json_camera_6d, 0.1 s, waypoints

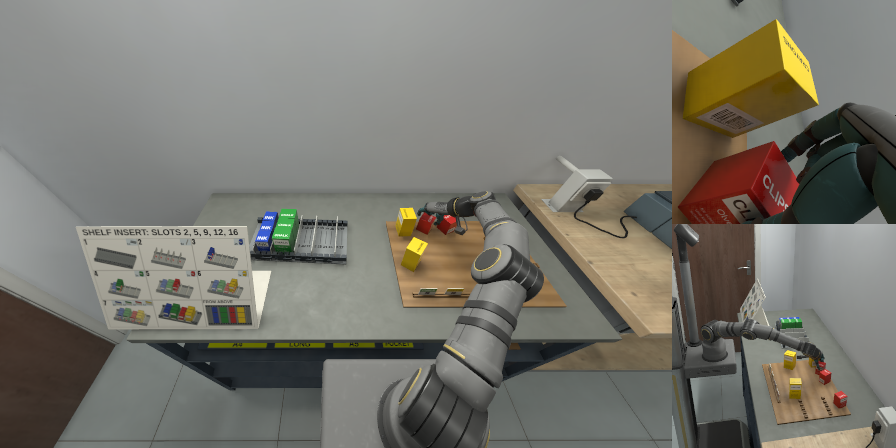R 344 -20 877, 2 44 90, -80 -53 28, 36, tips 12 6 105, 12 73 106, 5 36 63. Base. Head 0 46. Camera 682, 0 -70 -72
{"arm": {"position": [0.344, -0.020, 0.877], "rotation": [-0.596, 0.726, -0.343, -0.803, -0.528, 0.277], "gripper": 0.036, "thumb": [0.012, 0.006, 0.105], "index": [0.012, 0.073, 0.106], "middle": [0.005, 0.036, 0.063]}, "base": [0.000, 0.000, 0.000], "head": [0.000, 0.801]}

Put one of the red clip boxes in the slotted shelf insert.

{"arm": {"position": [0.344, -0.017, 0.880], "rotation": [-0.589, 0.730, -0.346, -0.808, -0.523, 0.273], "gripper": 0.035, "thumb": [0.012, 0.006, 0.105], "index": [0.012, 0.073, 0.106], "middle": [0.005, 0.036, 0.063]}, "base": [0.001, 0.000, 0.000], "head": [-0.013, 0.796]}
